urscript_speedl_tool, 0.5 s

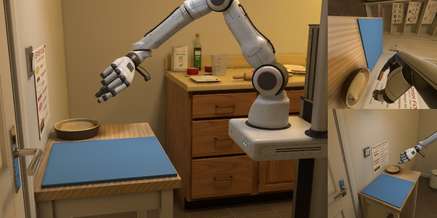R -253 298 1466, -79 58 -20, 25 1 -97, 52, tips 21 16 176, 22 116 178, 9 62 105, -14 57 93, -31 56 84. Base. Camera 451, 0 23 97, 100 1 0

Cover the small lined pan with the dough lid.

speedl(in_tool([0.020, -0.001, -0.095, 0.00, -0.02, -0.01]), a=5)
rq_move(158)
set_thumb([0.000, 0.000, 0.000])
set_index([0.000, 0.000, 0.000])
set_middle([0.000, 0.000, 0.000])
set_ring([0.000, 0.000, 0.000])
set_little([0.000, 0.000, 0.000])
set_base([0.000, 0.000, 0.000])
